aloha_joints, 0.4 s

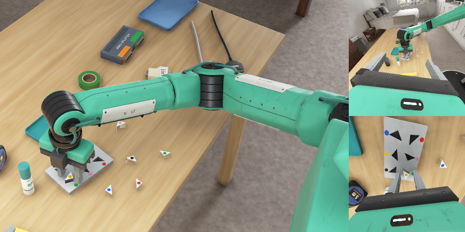R joints 62 28 -63 88 -116 101 143, 637 -151 814, 0 -1 -100, -100 3 0, 35. L joints 53 36 -26 94 115 -78 117, 618 147 1089, 0 -96 -29, -95 9 -28, 110. Torso joints 565. Camera 230 468 1791, 19 -66 -72, -93 -35 8
[0.921, 0.635, -0.451, 1.648, 2.006, -1.365, 2.038, 1.00, 1.078, 0.497, -1.095, 1.544, -2.020, 1.767, 2.495, 0.32, 0.565]

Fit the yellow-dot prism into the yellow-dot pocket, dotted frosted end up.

[0.920, 0.635, -0.451, 1.648, 2.006, -1.365, 2.038, 1.00, 1.069, 0.498, -1.099, 1.541, -2.027, 1.754, 2.491, 0.32, 0.565]
